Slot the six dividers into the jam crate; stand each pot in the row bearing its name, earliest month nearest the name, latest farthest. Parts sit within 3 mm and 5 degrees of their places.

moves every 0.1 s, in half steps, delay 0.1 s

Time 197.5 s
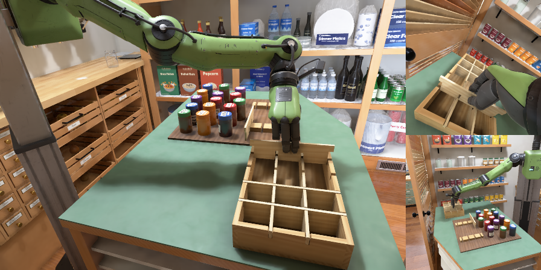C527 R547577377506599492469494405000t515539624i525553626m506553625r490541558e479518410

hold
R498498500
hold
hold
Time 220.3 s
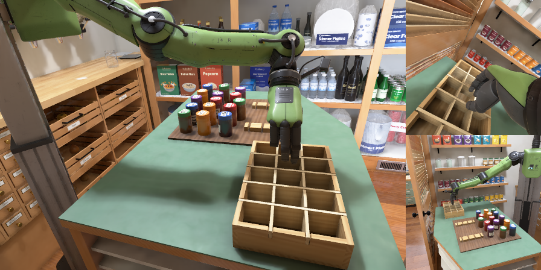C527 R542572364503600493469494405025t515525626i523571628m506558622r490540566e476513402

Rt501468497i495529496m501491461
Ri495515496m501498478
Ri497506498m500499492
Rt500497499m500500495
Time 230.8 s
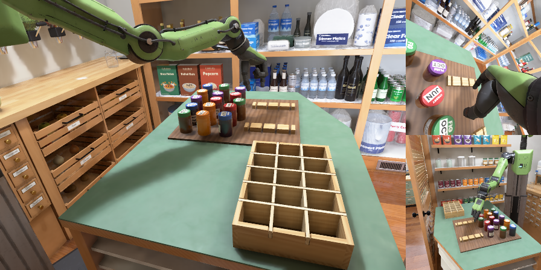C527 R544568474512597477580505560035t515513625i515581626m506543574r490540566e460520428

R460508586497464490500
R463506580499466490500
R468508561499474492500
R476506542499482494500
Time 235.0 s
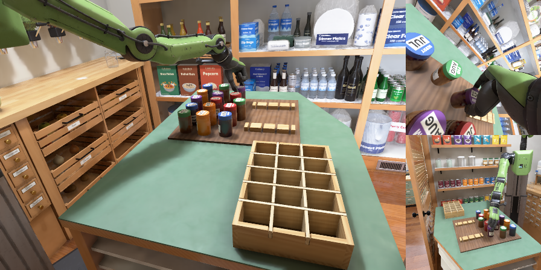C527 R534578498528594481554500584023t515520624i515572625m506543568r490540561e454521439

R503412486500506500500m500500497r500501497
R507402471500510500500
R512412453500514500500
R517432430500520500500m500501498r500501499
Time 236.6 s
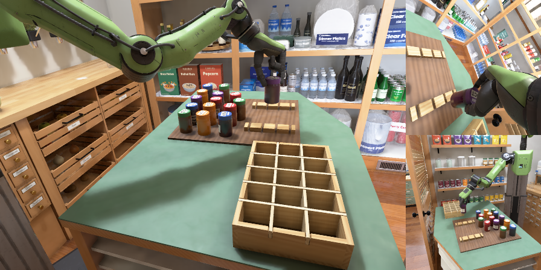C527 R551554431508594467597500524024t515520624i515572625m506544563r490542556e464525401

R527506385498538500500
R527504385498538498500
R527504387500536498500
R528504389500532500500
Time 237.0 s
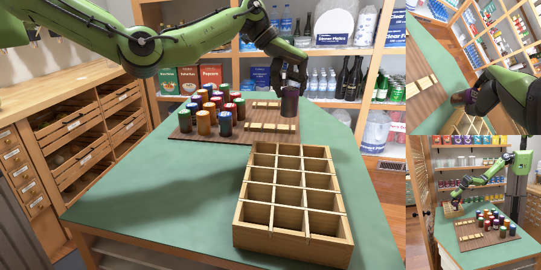C527 R557555407498594466600500496024t515520624i515572625m506544563r490542556e467520392

R528504391498528500500
R523502407500522500500
R516500432500514498500
R508498459
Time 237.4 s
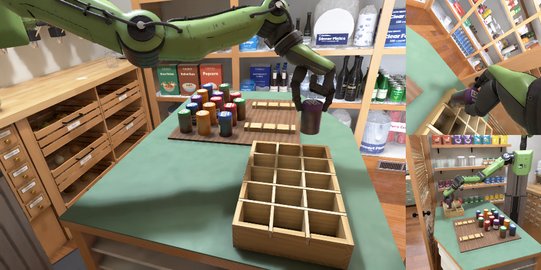C527 R562557385491594467597501475024t515520624i515572625m506544563r490542556e471512387

R502498482498502500500
hold
hold
R496518504500498498500
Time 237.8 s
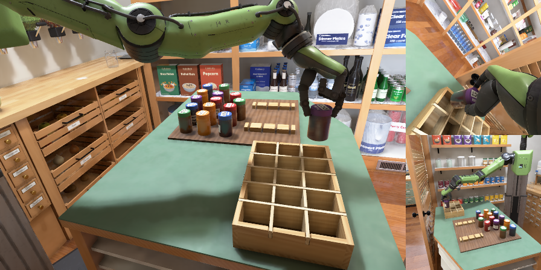C527 R563557380490594468596501472024t515520624i515572625m506544563r490542556e472510386

R496542502500496498500
R496568502500492500500
R498578500500488500500
R498574502500486500500
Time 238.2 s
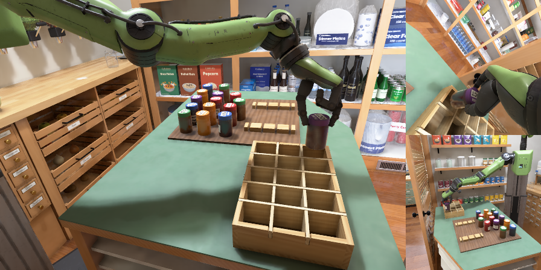C527 R563565380492594467597500475024t515520624i515572625m506544563r490542556e471513387

R498560502500486500500
R500538502500490500500
R500522502500494500500
R500508502
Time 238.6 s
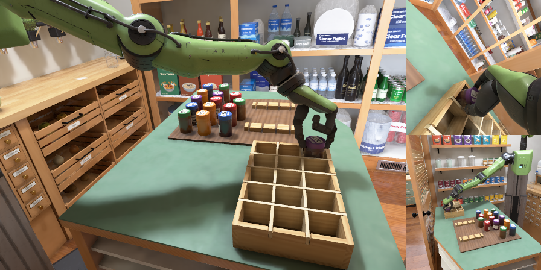C527 R563578380494594467599501484024t515520624i515572625m506544563r490542556e470515389

hold
hold
R500500500500500500500t500513498i501486497r500501499
Rt500504499i500495499r500500499
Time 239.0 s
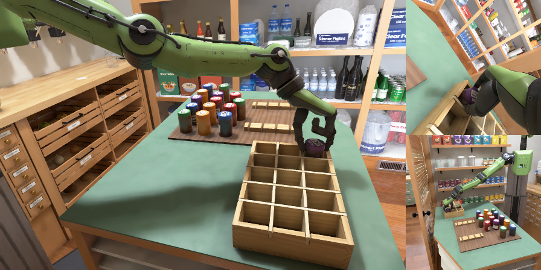C527 R563579380495594467599500485024t515520624i515572625m506544563r490542556e470515390

Rt500499500i500501500r500499500
Rt500498500i500502500r500499501
Rt501497500i501503500r500500501
R500496500t500496500i500504500
R500488500500504500500t500495500i500507500m500499505r500499504
R498476500500506500500t500497500i500505500m500500506r500498506
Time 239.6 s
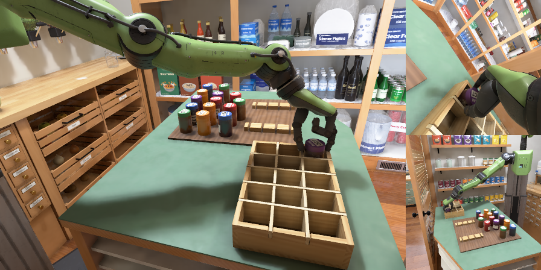C527 R563579380495594467599500485029t515516624i515576625m506544563r490542557e470515390

R497462506500510500500m500500506r500498506
R495450515500512500500m500500506r500499505
R487452535502508500500m500499505r500500504
R479464558502502500500
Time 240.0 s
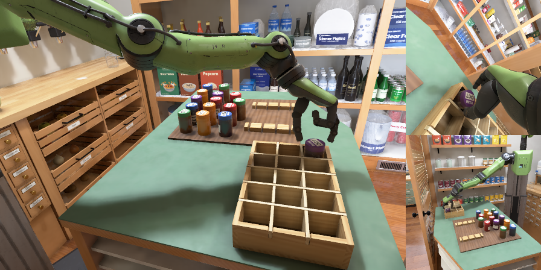C527 R562572382493594468598500479035t515513624i515581625m506544570r490540563e470515388

R470484583504494500500m500500502
R465496598506488499500
R463502602506484499500
R464502604508482499500
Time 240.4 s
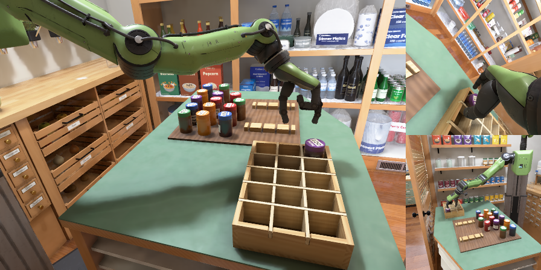C527 R557567397495595470598500482034t515513624i515581625m506543574r490540566e466521389

R464504604508480499500
R464504606508478501500
R464502606508476501500
R464502606510476501500
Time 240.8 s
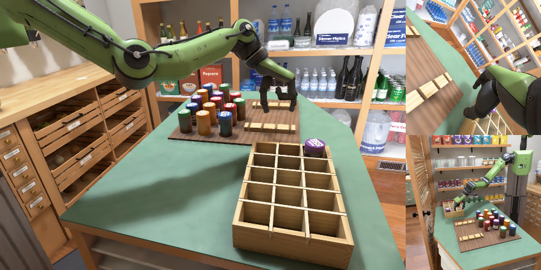C527 R550568419499597475600500496034t515513624i515581625m506544574r490540566e462527394

R464504606510476501500
R464504606510476501500
R464504606510474501500
R466502606510476501500
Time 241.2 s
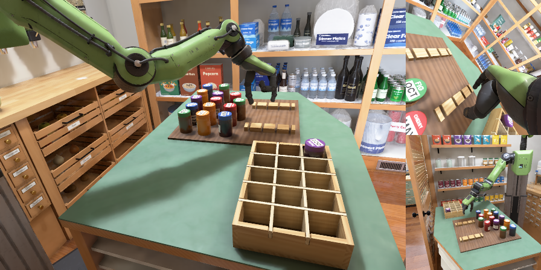C527 R542569440502598481599500514034t515513624i515581625m506544574r490540566e458532402

R466502606510476503500
R464504606510476503500
R464504606510476503500
R464502604508478503500
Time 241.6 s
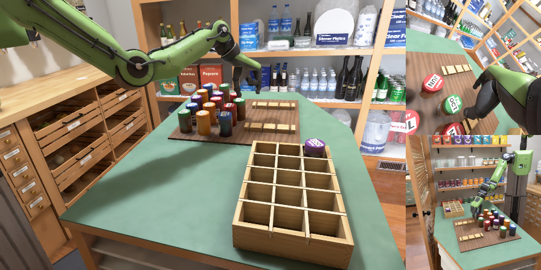C527 R535569462504599489595500531034t515513624i515581625m506544574r490540566e454533414

R464502604508478503500
R464502606508478503500
R464502606508478503500
R464502606506478503500
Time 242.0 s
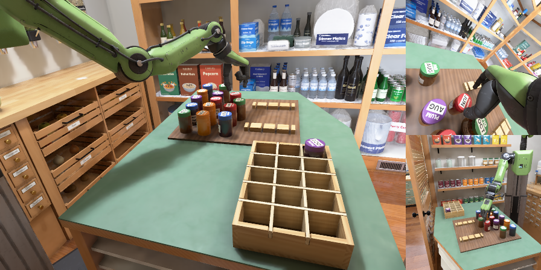C527 R528570484503600495589500546034t515513624i515581625m506544574r490540566e451532426

R465504602506478503500
R467502596504480504500
R473502575504484502500
R483500550502490500500
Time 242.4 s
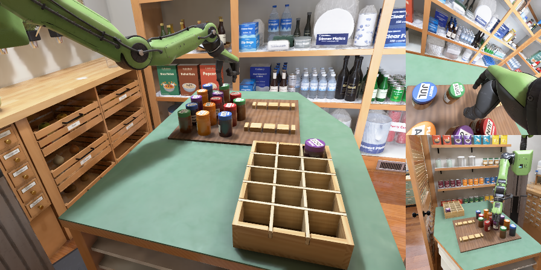C527 R521571505500600499581500559034t515513624i515581625m506544574r490540566e449525439

R490502525502496500500
hold
hold
R500500500500500500500
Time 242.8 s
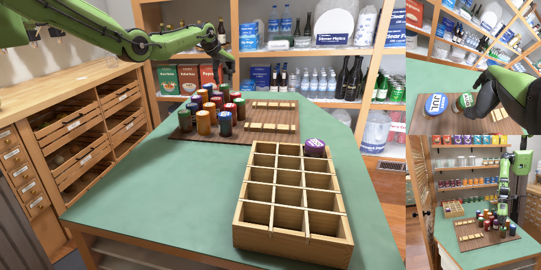C527 R519571512500600500578500563034t515513624i515581625m506544574r490540566e449522444

hold
R500502500
R500520500
R500538498
R500542500
R500534500
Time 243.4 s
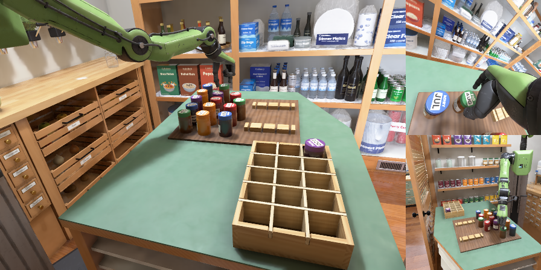C527 R519575512500600500578500563034t515513624i515581625m506544574r490540566e449522444

R500518500
hold
R500500500
hold
hold
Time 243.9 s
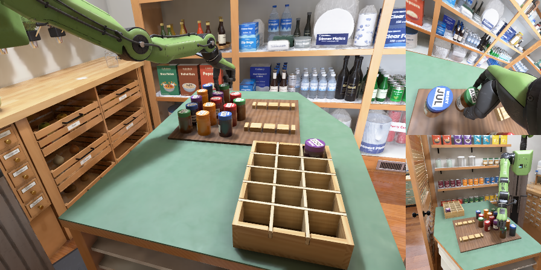C527 R519579512500600500578500563034t515513624i515581625m506544574r490540566e449521444

hold
hold
hold
R500500498
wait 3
Rt500505500i500495500
hold
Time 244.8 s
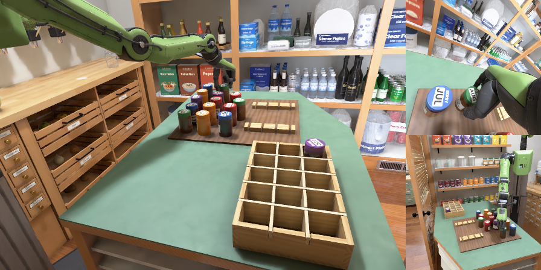C527 R519579512500600500578500563034t515513624i515581625m506544574r490540566e449521444

Ri500495500
Rt500504500i500495500
Rt500504500i500495500
Ri500499500
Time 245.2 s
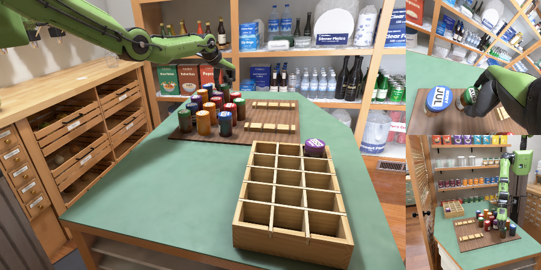C527 R519579512500600500578500563026t515518624i515575626m506543574r490540566e449521444

Rt499500500i500498500
Rt500506499i501492499m500500499r500500499
Rt501513498i502485497m500500497r500500497
Rt501517497i502481496
R500494500i502483496m500500497r500500497
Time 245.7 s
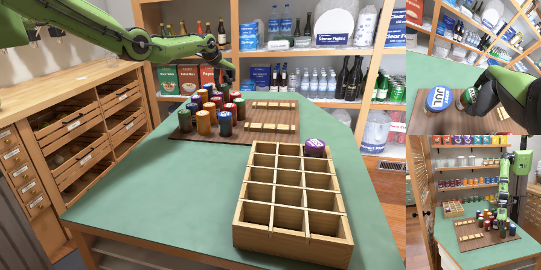C527 R519579512500600500578500563023t515520624i516573625m506544572r490540564e449521444

R500488500t501518496i501482496m500500497r500500497
R500474500m500500497
R500458500m500500497r500500497
R501440494500502500500i503482496m500500497r500501497
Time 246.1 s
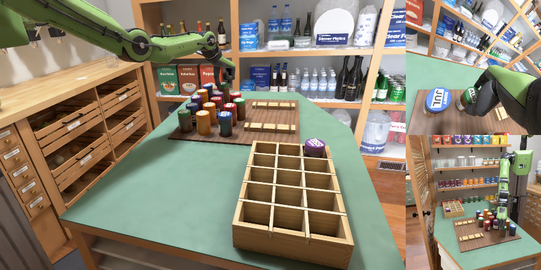C527 R519576512500600500578500563023t515520624i514573625m506544569r490540561e449522444

R502428484500504500500
R505426465500510500500m500500497r500501497
R507432449500514500500
R511442429500520500500
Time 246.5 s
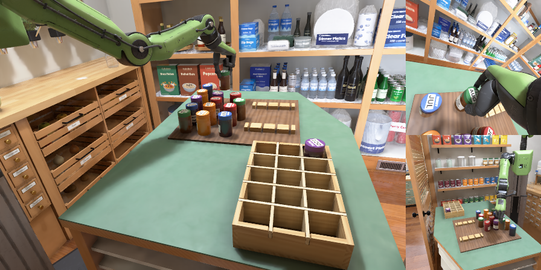C527 R520562507500600500581499559023t515521624i515573625m506544565r490542557e449524441

R514454412498524502500m500501498r500501499
R517468400498530502500
R520478394500534500500
R520488392500536500500
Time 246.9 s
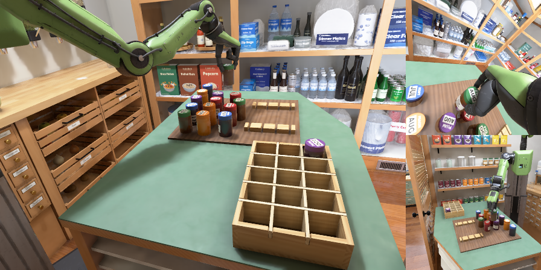C527 R523554489500600500590500543023t515521624i515573625m506545563r490543556e451530431

R520494392500538500500
R520500392500538500500
R518504396498538500500
R517504400498538500500
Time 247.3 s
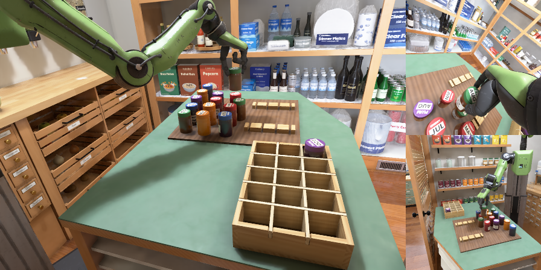C527 R527553466501600501599499517023t515521624i515573625m506545563r490543556e453534416

R517504404500540500500
R515506408500540500500
R514504412498538500500t503517497r500501500
R514504416498538500500
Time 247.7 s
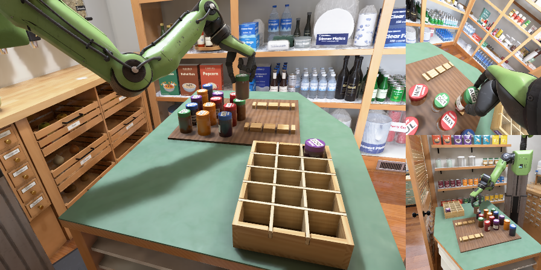C527 R530554447501600501599499489023t515521624i515573625m506545563r490543556e455534402

R513504420500538500500
R513504424500540500500
R511504427500538500500
R512504431498538500500
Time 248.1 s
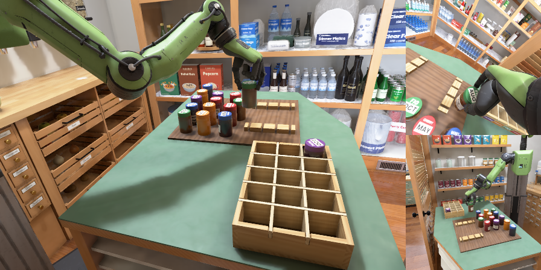C527 R533556431501600500592499462023t516520625i515573625m506545563r490543556e457532393

R510502435498536500500
R509502447500532500500
R504500459500524500500
R502498476500514500500t500517496
